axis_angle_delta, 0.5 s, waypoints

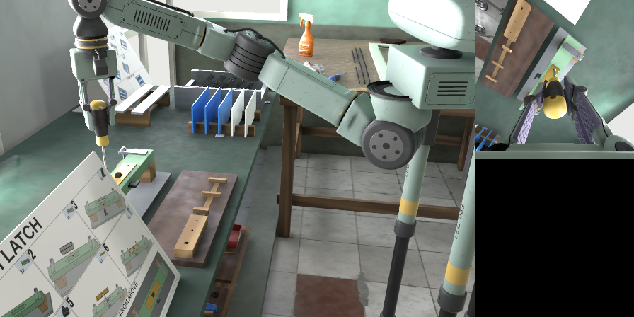R 847 -62 1063, 0 0 -100, 92 38 0, 32. Base. Camera 599 956 1419, -4 -91 -41, -100 4 1

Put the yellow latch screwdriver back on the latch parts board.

position: 0.4 -0.1 -0.2; rotation: 0.00 0.00 -1.00 55.6; gripper: 2.2
base: 0.0 0.0 0.0
